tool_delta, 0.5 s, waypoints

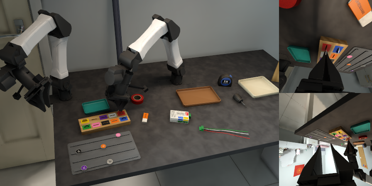R -361 727 838, 69 67 -26, 24 13 96, 31. L -58 804 928, -34 93 -13, 34 -1 -94, 1. Camera 853, 2 61 79, 100 -3 0

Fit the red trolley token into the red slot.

R500500500500500501500 L510499511501505499499
